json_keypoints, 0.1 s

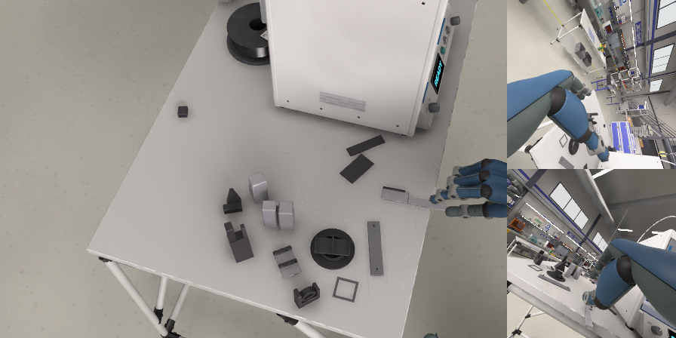R 539 -220 1101, 76 11 -64, 63 9 77, 25, tips 26 39 198, 27 110 200, 11 70 119, -19 65 106. L 615 260 1322, 59 -81 3, -75 -53 40, 154, tips 26 17 196, 37 -167 199, 7 -168 200, -22 -169 194. Camera 669 531 2386, 24 -48 -85, -94 -32 -9
{"right": {"points": [447.6, -233.5, 1177.0, 525.1, -222.3, 1083.4, 553.2, -218.4, 1117.8], "thumb": [26.3, 39.3, 197.8], "index": [27.4, 110.0, 200.2], "middle": [11.0, 69.6, 118.9], "ring": [-18.5, 64.8, 106.5]}, "left": {"points": [544.5, 357.2, 1318.5, 549.7, 214.3, 1356.9, 679.8, 305.7, 1287.1], "thumb": [26.4, 17.3, 196.4], "index": [37.1, -167.0, 198.5], "middle": [7.0, -167.7, 199.6], "ring": [-22.1, -168.6, 193.7]}}

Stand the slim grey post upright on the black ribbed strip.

{"right": {"points": [426.4, -247.2, 1160.1, 511.7, -235.2, 1073.7, 536.7, -231.5, 1110.3], "thumb": [26.5, 39.5, 197.8], "index": [27.2, 109.4, 200.1], "middle": [11.0, 70.1, 118.6], "ring": [-18.5, 64.8, 106.0]}, "left": {"points": [544.8, 358.0, 1318.6, 550.1, 215.1, 1357.1, 680.2, 306.6, 1287.5]}}
